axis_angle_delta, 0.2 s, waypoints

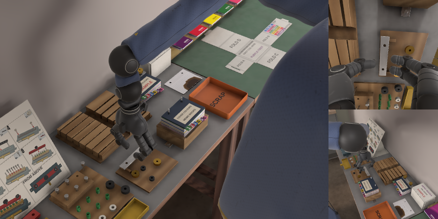R 643 91 849, -1 0 -100, -95 -30 1, 33, tips 0 -29 159, 15 27 160, -15 27 160. Base. Camera -295 657 2028, 59 -44 -67, -59 -81 0

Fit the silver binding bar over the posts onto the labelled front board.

position: 0.0 -0.1 -0.3; thumb: 0.0 0.1 0.0; index: 0.0 0.0 0.0; middle: 0.0 0.0 0.0
base: 0.0 0.0 0.0
